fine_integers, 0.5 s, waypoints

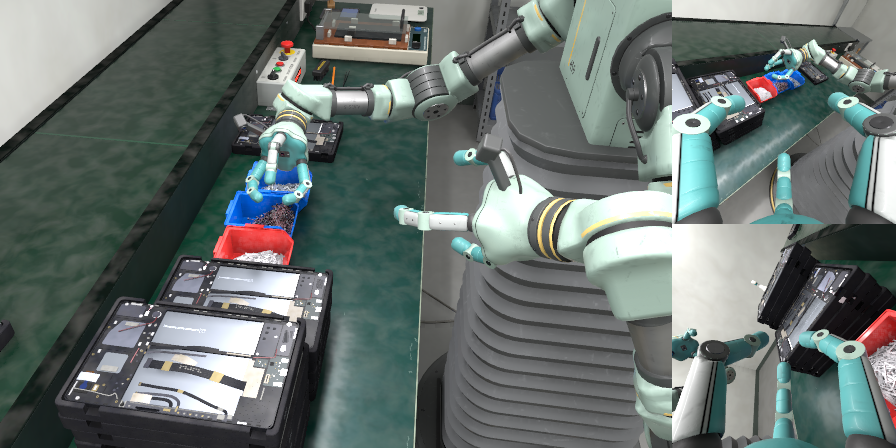R 569 103 203, -1 98 -19, 0 -19 -98, 40, tips 0 -28 147, 24 14 147, -24 14 146. L 303 317 354, 61 -67 -41, -29 -68 67, 101, tips 0 63 147, 49 -28 147, -49 -28 147. Camera 353 883 762, 11 -78 -62, -99 -14 1
56870,10329,20285,-17653,-54,91,4043,0,-2821,14671,2444,1420,14671,-2435,1419,14633,30261,31747,35443,21239,3,9247,10140,0,6272,14698,4909,-2837,14689,-4910,-2834,14689

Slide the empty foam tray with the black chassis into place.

56127,3482,23782,-17617,-83,132,4078,0,-2816,14691,2466,1420,14679,-2409,1412,14637,39284,28572,27186,19815,5956,8299,7554,0,4604,14698,3944,-2276,14689,-3944,-2273,14689
